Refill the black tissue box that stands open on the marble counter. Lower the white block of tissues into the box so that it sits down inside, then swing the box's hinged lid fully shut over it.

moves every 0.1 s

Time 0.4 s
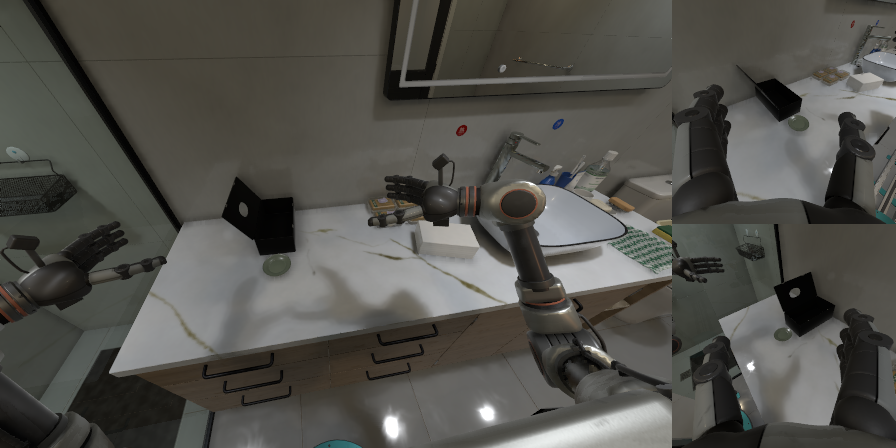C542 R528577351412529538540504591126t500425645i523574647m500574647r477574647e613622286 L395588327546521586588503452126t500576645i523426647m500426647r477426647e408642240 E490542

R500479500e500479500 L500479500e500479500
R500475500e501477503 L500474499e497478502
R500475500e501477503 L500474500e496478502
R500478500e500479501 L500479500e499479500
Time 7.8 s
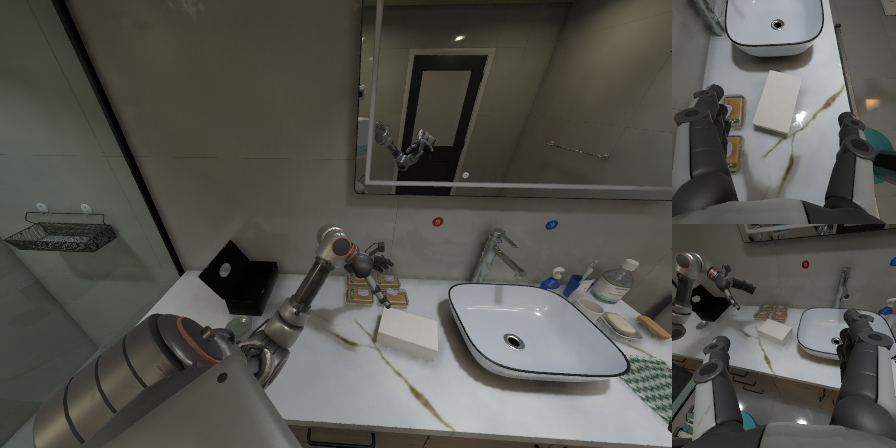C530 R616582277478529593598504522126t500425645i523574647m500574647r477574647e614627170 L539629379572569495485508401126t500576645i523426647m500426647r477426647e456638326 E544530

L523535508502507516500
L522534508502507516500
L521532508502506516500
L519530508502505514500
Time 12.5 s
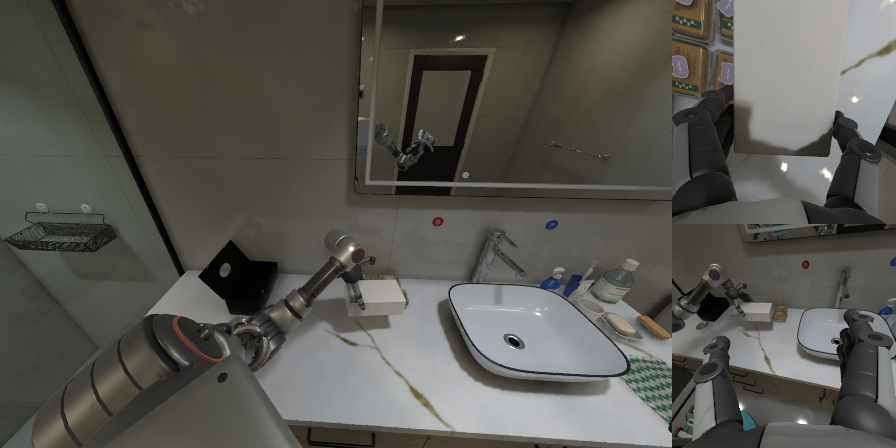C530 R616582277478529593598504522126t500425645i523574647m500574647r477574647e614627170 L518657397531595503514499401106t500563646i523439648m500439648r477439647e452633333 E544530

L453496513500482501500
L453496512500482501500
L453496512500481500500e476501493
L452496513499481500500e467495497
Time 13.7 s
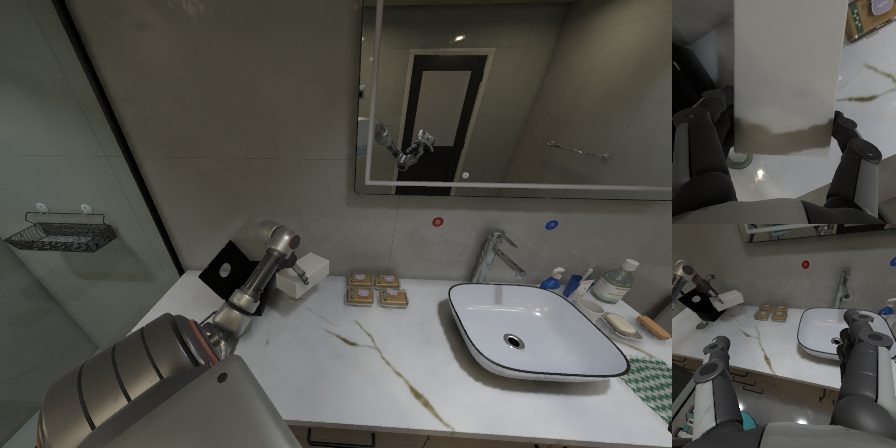C530 R616582277478529593598504522126t500425645i523574647m500574647r477574647e614627169 L456652414517596523583498445105t500563646i523439648m500439648r477440647e426632326 E544530

L453495512500482501500
L452496513500482501500
L451496514500482501500
L451498514500484501500e487491504
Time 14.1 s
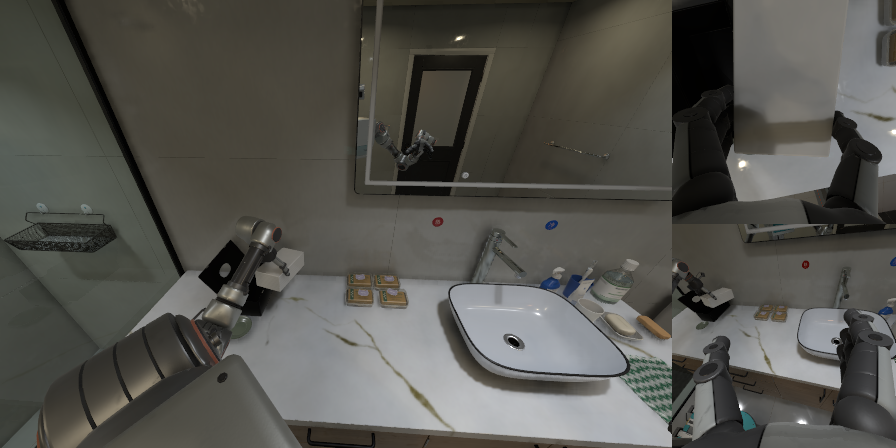C530 R616582277478529593598504522126t500425645i523574647m500574647r477574647e614627170 L434650420510596526595499469105t500563646i523439648m500439648r477440647e422629327 E544530

L453499513500486501500e486490504
L456500512501489501500
L461500511501491501500
L467501509500493501500
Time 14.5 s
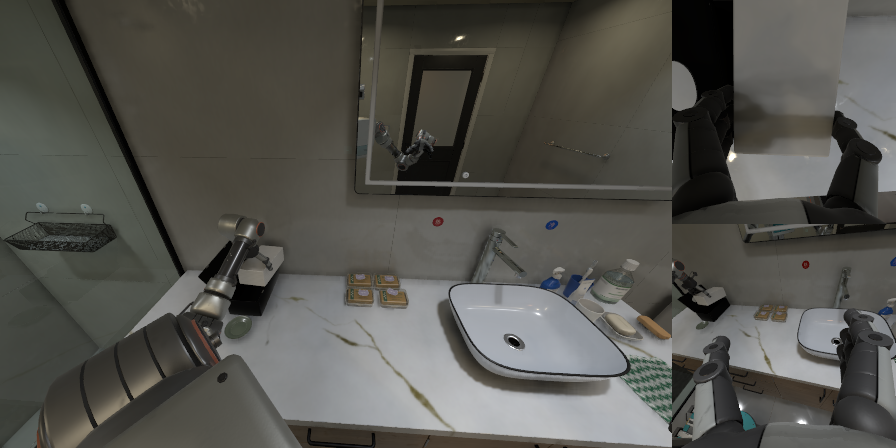C530 R616582277478529593598504522126t500425645i523574647m500574647r477574647e614627170 L416650425505596527599499484105t500563646i523439648m500439648r477440647e417625329 E544530

L472501508500494501500
L477501507501495501500
L482500505501496500500
L490499502
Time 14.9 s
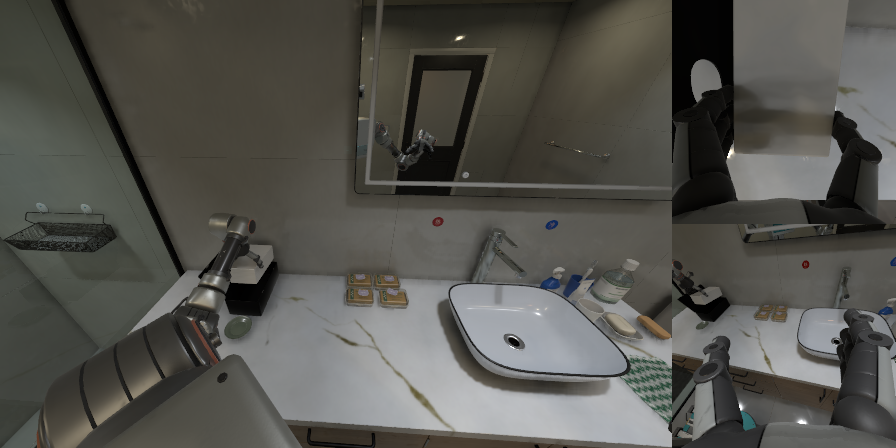C530 R616582277478529593598504522126t500425645i523574647m500574647r477574647e614627169 L407651428503596527600499491105t500563646i523439648m500439648r477440647e415621331 E544530

hold
hold
hold
L498509500499500501500
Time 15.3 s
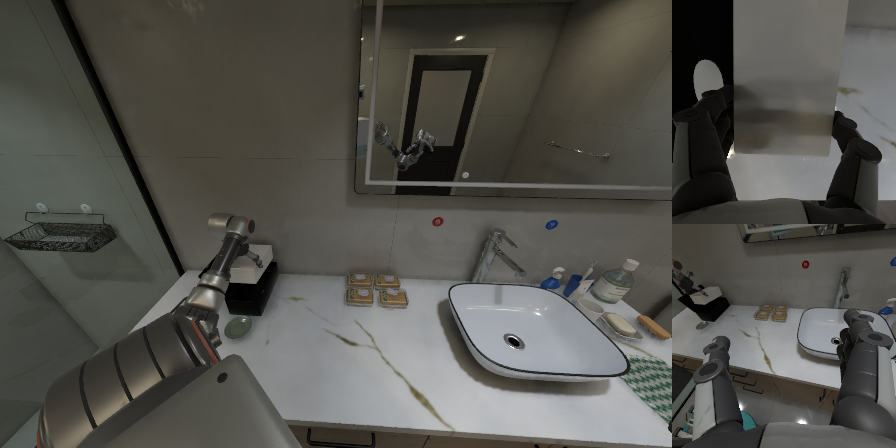C530 R616582277478529593598504522126t500425645i523574647m500574647r477574647e614627170 L406651428503596527600500491105t500563646i523439648m500439648r477440647e414621331 E544530

L495520500496500501500
L495529500494500501500
L497532500493499501500
L498532500493499501500
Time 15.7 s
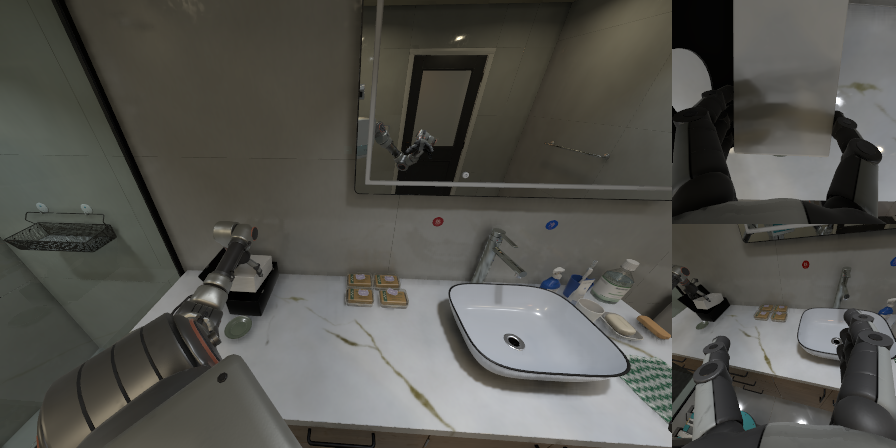C530 R616582277478529593598504522126t500425645i523574647m500574647r477574647e614627169 L404664428501599517600500492105t500563646i523439648m500439648r477440647e416620333 E544530

L500529500494500500500
L500525500496500500500
L500521500497500501500
L500516500498500501500
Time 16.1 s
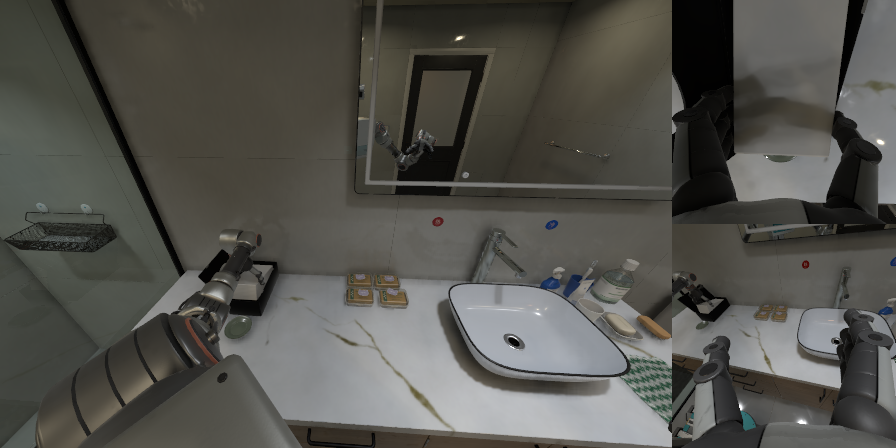C530 R616582277478529593598504522126t500425645i523574647m500574647r477574647e614627170 L404675428501599510600500492105t500563646i523439648m500439648r477440647e419618337 E544530

L500511500499500500500
L500505500
hold
hold
L500501500
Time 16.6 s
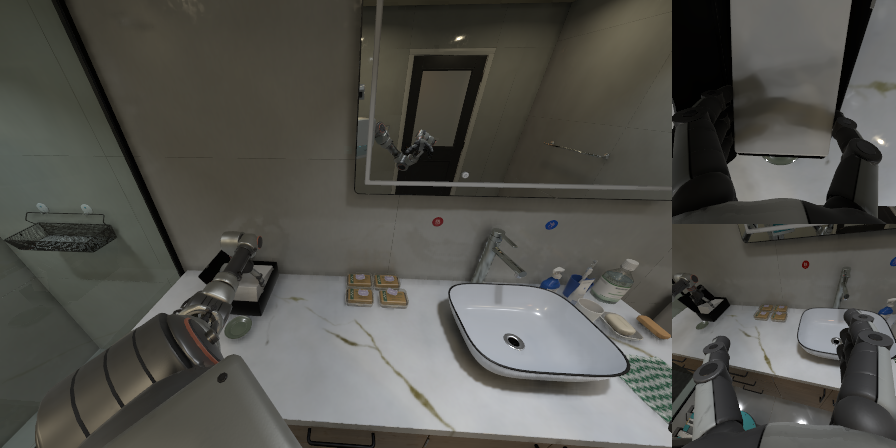C530 R616582277478529593598504522126t500425645i523574647m500574647r477574647e614627170 L404677428501599510600500492105t500563646i523439648m500439648r477440647e420618338 E544530

L500502500499500500500t500491502i500507501m500506501r500505501
L501502500t500497500i500502500m500502500r500502500
L501502500t500501500i500499500m500499500r500499500
L501502500t500501500i500499500m500499500r500499500
